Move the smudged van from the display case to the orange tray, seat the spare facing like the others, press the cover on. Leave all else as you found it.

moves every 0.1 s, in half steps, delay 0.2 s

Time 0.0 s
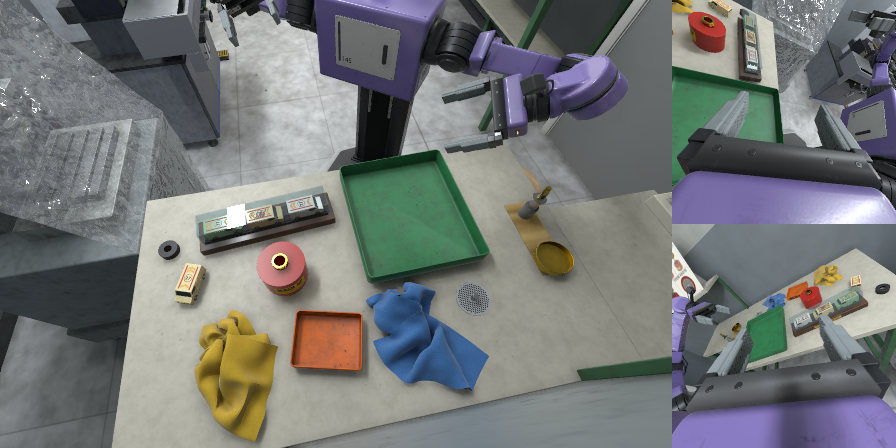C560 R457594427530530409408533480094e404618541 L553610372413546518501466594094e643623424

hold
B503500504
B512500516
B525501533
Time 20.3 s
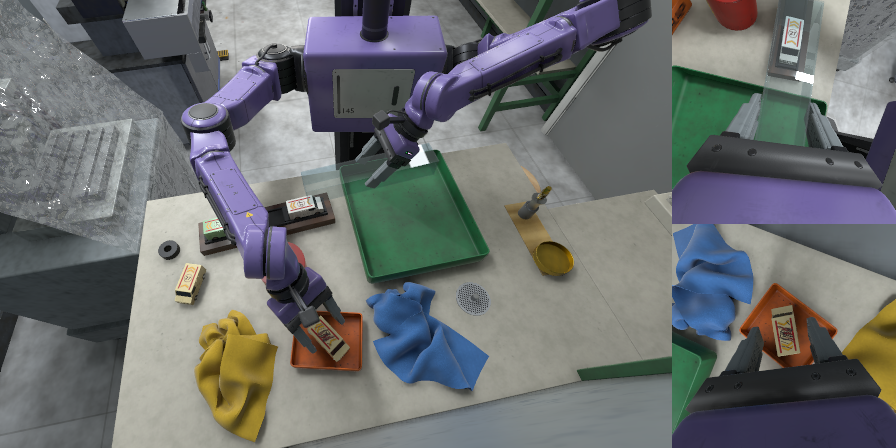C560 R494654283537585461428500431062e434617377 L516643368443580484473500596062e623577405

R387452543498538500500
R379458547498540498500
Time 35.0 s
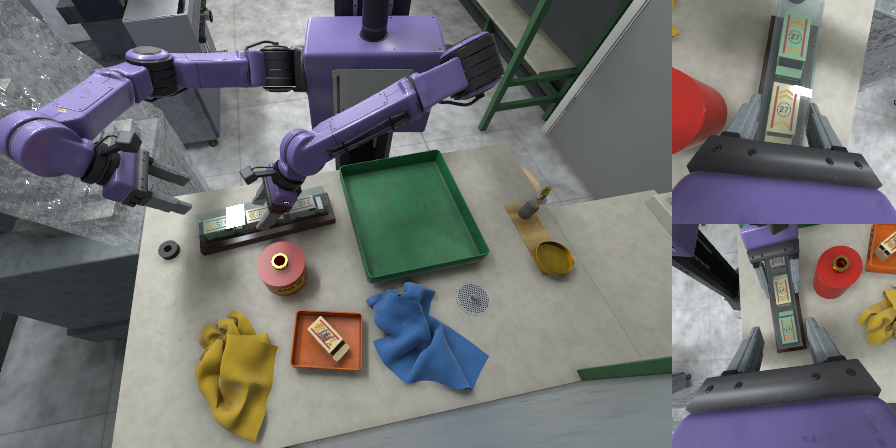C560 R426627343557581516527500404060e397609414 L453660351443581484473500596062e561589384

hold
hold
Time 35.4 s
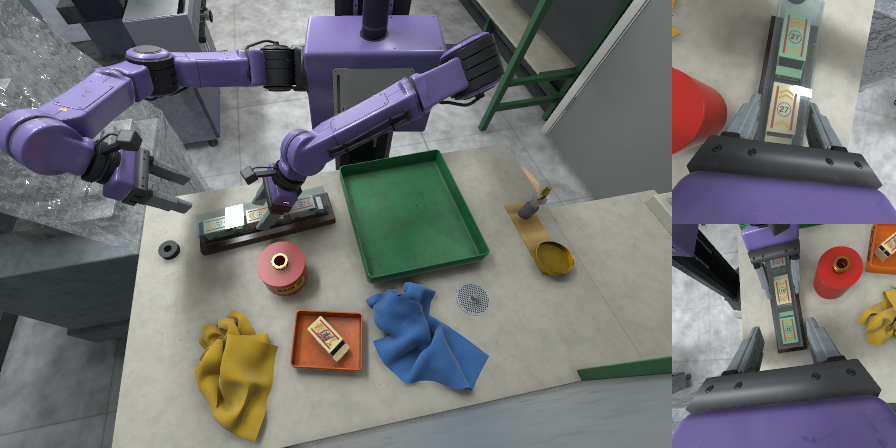C560 R426627343557581516527500404060e397609414 L453660351443580484473500596062e561589383

L502498502
L502494502
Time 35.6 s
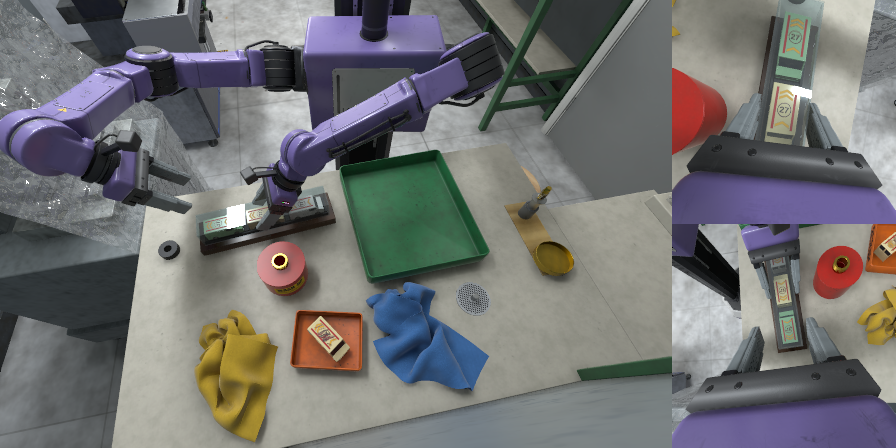C560 R426627343557581516527500404060e397609414 L453660351443580484473500596062e561589383

L502492502
hold
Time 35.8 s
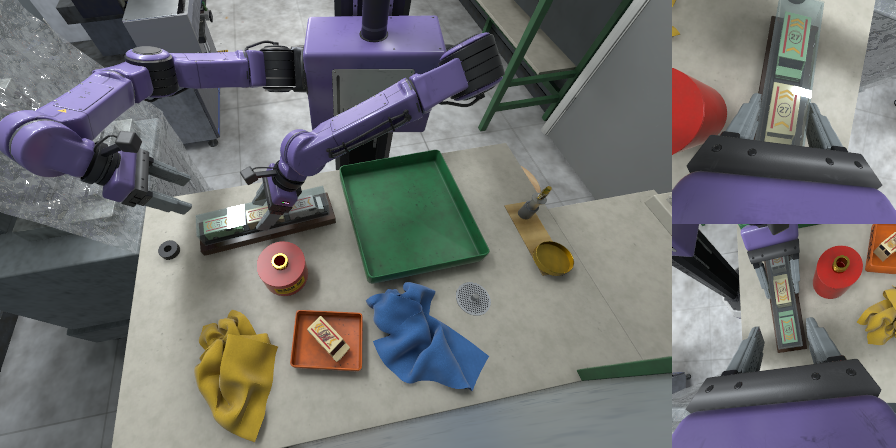C560 R426627343557581516527500404060e397609414 L453660351443580484473500596062e561589383

hold
R502498502
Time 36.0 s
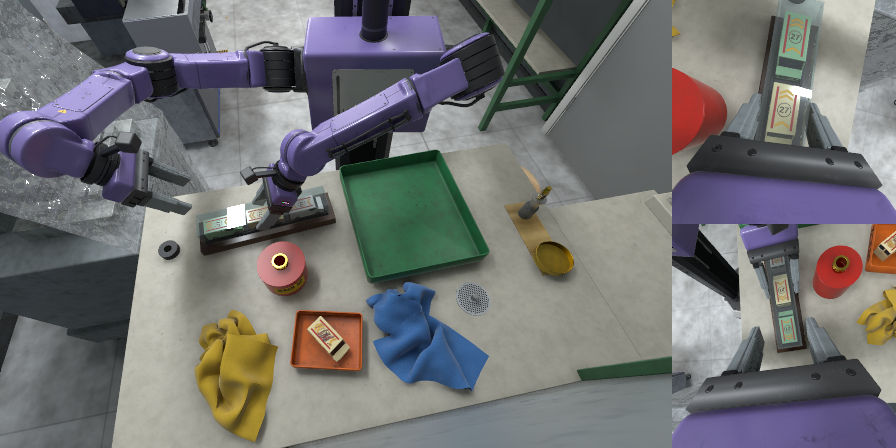C560 R426627343557581516527500404060e398609414 L453660351443580484473500596062e561589383

hold
L500494500500500500522
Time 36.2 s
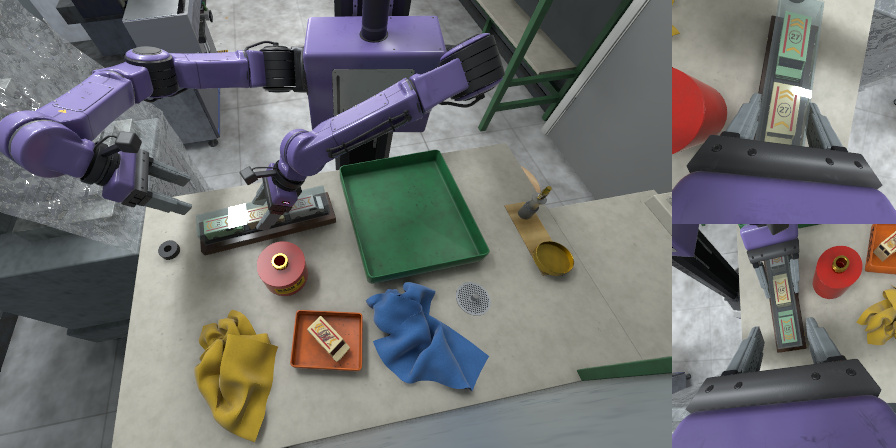C560 R426627343557581516527500404060e398609414 L454660351443581484473500596062e561589383

hold
L502500502500500500500
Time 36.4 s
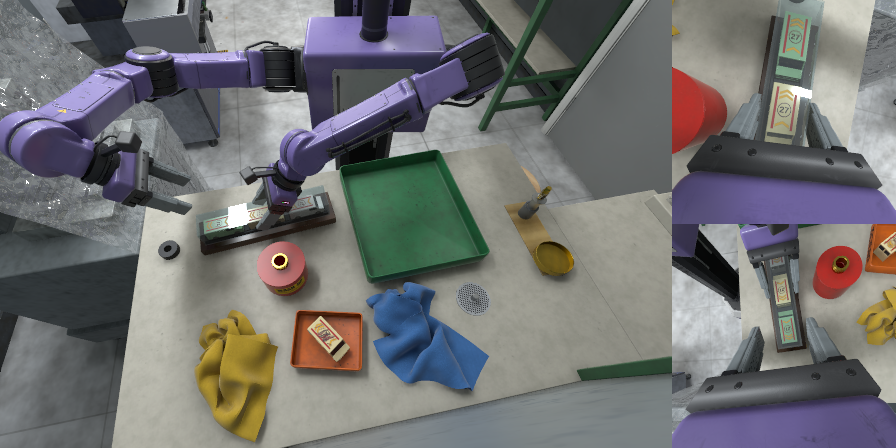C560 R426627343557581516527500404060e398609414 L453660351443581484473500596067e561589383

hold
L502502500
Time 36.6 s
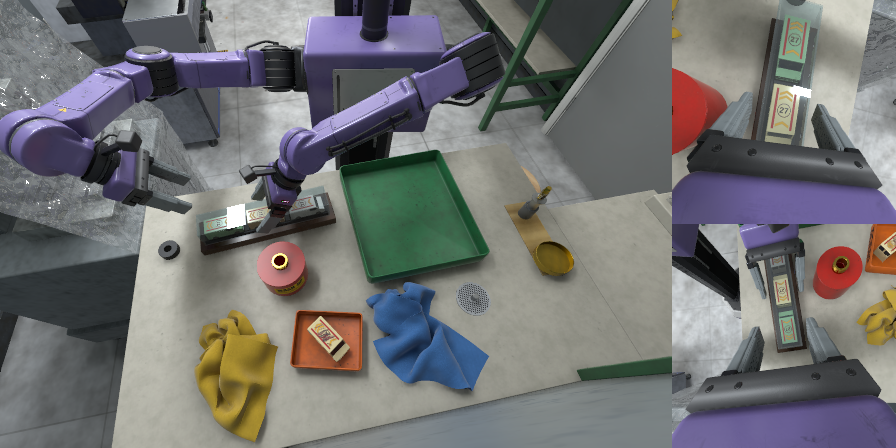C560 R427627343557581516527500404060e397608414 L453659351443581484473500596084e561589383

L506492502
L514480504
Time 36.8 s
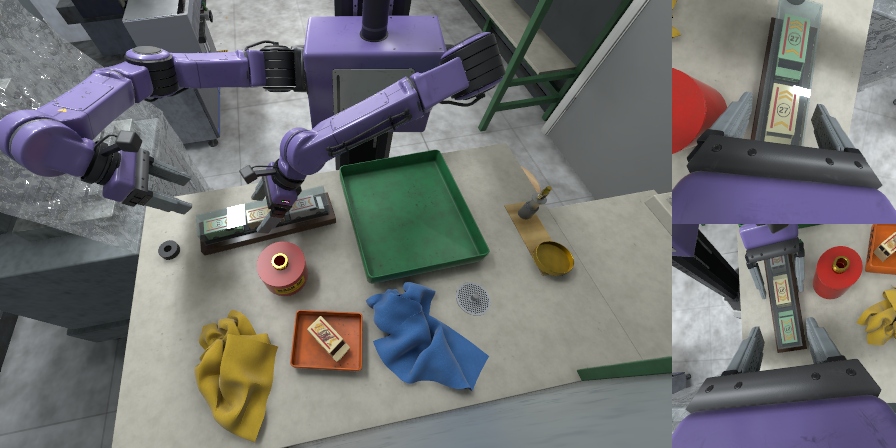C560 R426627343557581516527500404060e397609414 L453660351443581484473500596084e561589383

L524460507e524470511
L532446509
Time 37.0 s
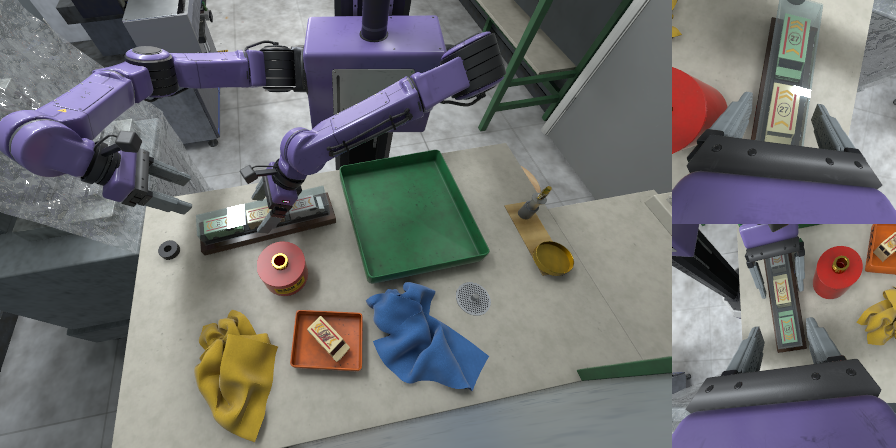C560 R426627343557581516527500404060e397609414 L454659351443581484473500596084e561589383

L538438511
L542436513
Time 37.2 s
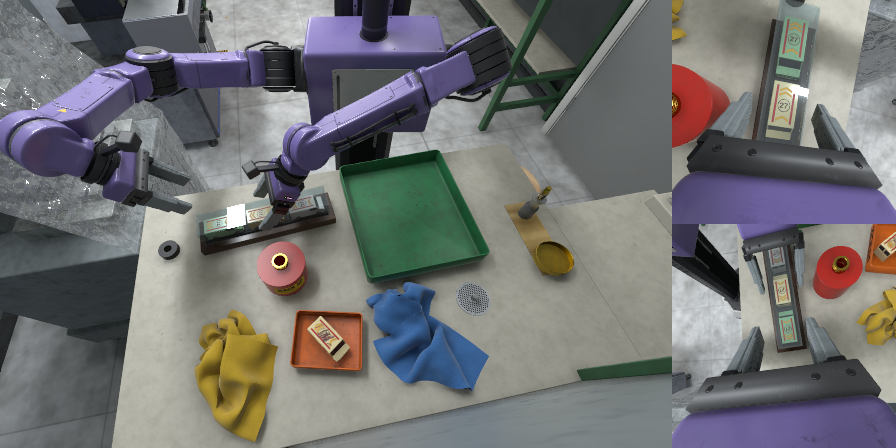C560 R426627343557581516527500404060e397609414 L456655352443580484473500596084e563587384

L544438513
L546438513
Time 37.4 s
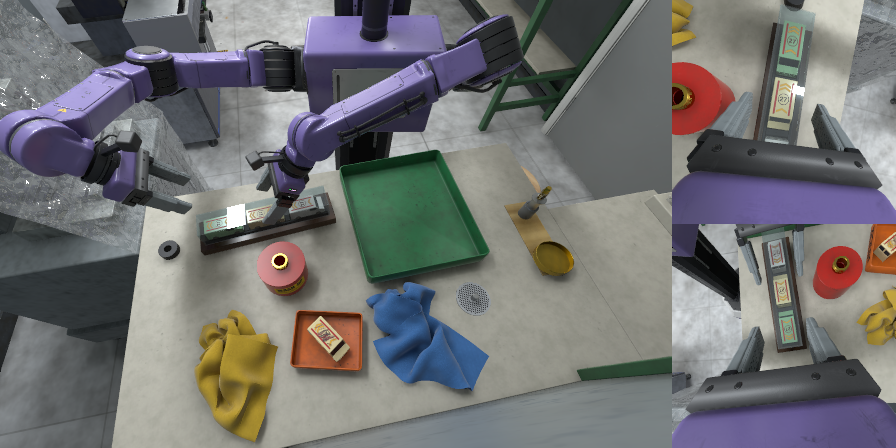C560 R426627343557581516527500404060e397608414 L459650353443580484473500596084e567583385

L546438513
L546442513
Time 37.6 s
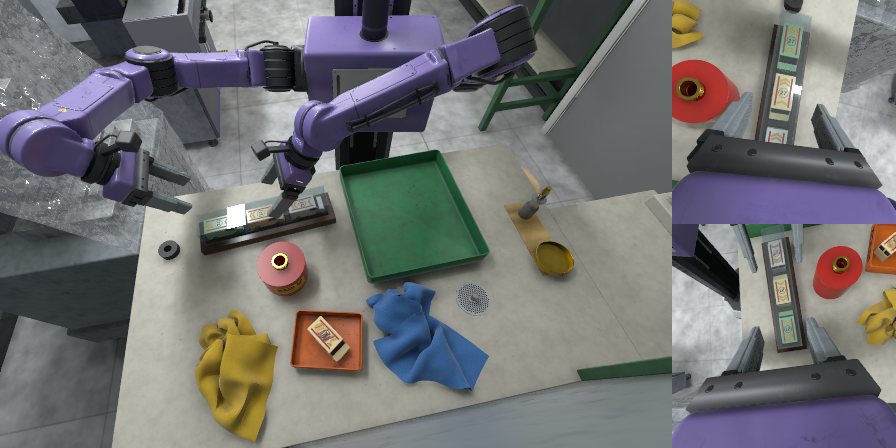C560 R426627343557581516527500404060e397608414 L463645354443580484473500596084e571580387

L538452511
L528466507
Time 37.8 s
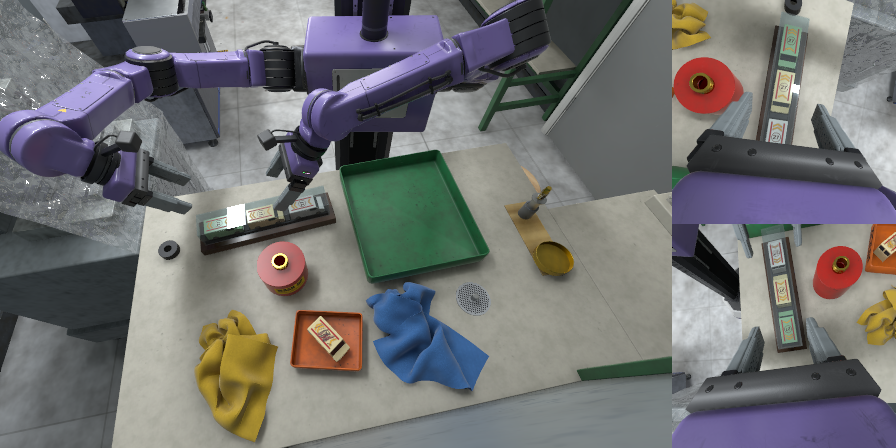C560 R426627343557581516527500404060e397608414 L467639355443580484473500596084e576578388

L514482504
hold
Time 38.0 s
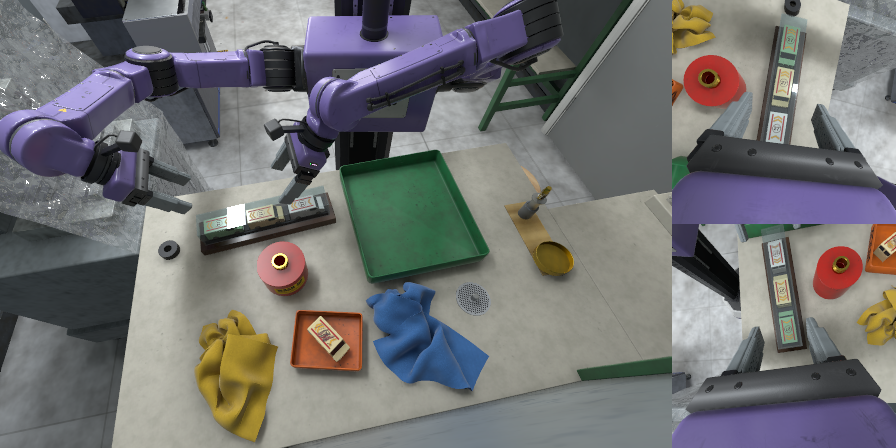C560 R426627343557581516527500404060e397608414 L470636356443580484473500596084e580576389

hold
hold
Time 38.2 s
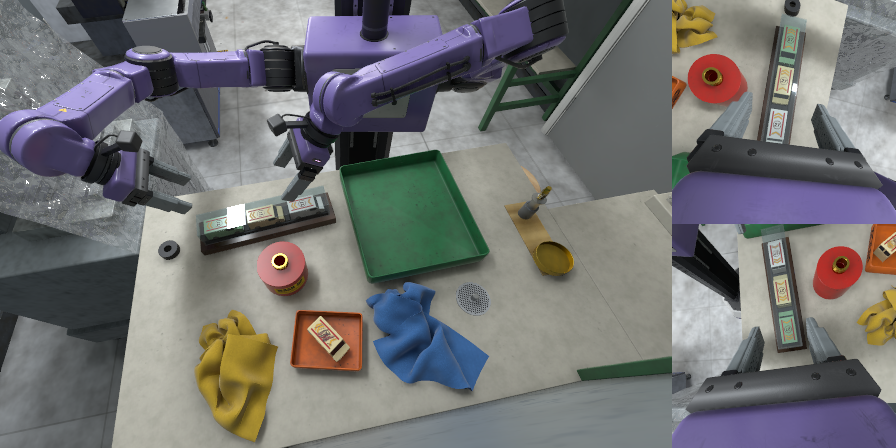C560 R427627343557581516527500404060e397608414 L472634356443580484473500596084e582575390

hold
hold
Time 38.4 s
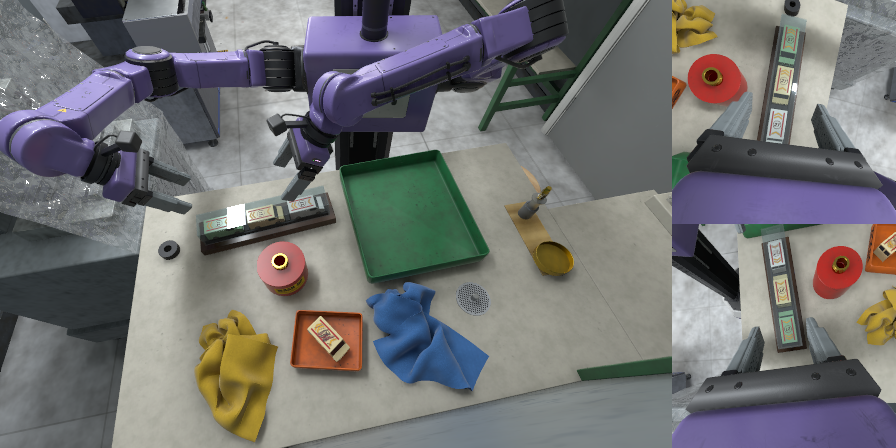C560 R426627343557581516527500404060e397608414 L471634356443581484473500596084e582575390

hold
hold
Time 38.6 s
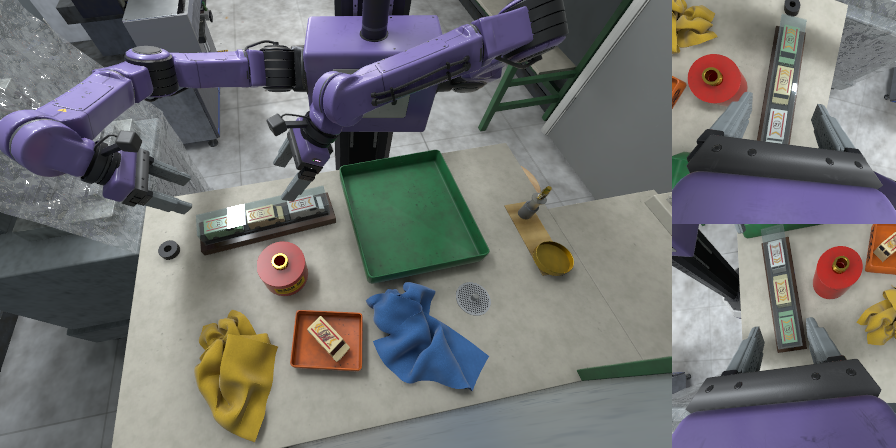C560 R426627343557581516527500404060e397608414 L472634356443581484473500596084e582575390

hold
hold
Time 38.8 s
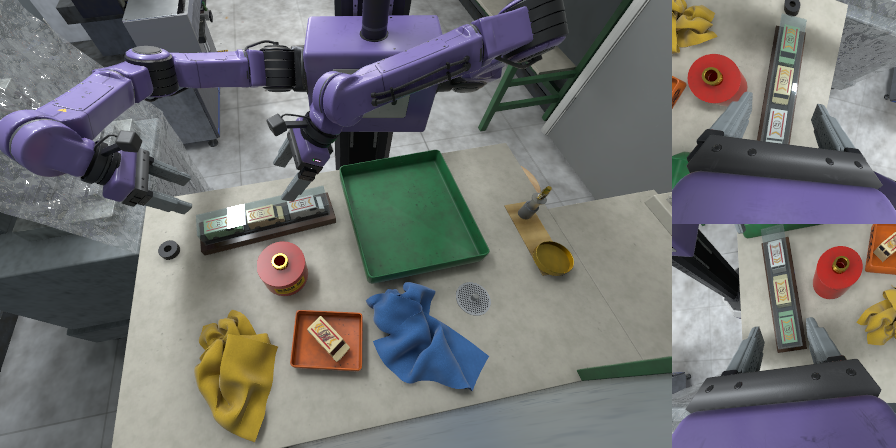C560 R426627343557581516527500404060e397608414 L471634356443581484473500596084e582575390

hold
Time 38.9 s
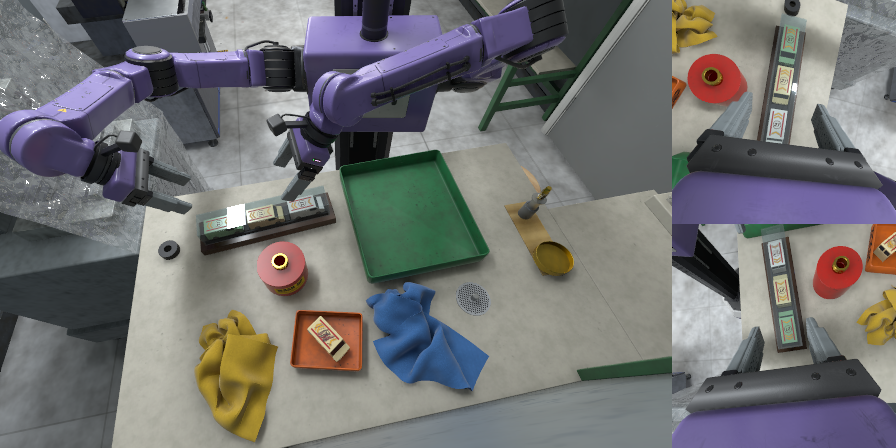C560 R426627343557581516527500404060e397608414 L471634356443581484473500596084e582575390

hold
hold
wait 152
done
